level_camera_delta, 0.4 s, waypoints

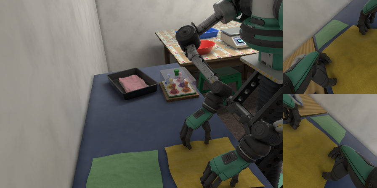R 146 592 729, 0 100 -5, -97 -1 -24, 56, tips 15 11 125, 21 80 126, 4 83 126, -12 80 121, -27 83 109. L 173 593 530, -1 100 4, 100 1 1, 55, tips 14 -11 125, 21 -80 126, 4 -82 126, -13 -80 121, -27 -82 109. Base. Camera 608, -5 44 90, 99 11 0

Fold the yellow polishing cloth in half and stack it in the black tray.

R494503500500500500484t501511499i500495500m500496499r500496500l500496500 L494502499500499500479t501498500i500507500m500507500r500506500l500506500 B500501500
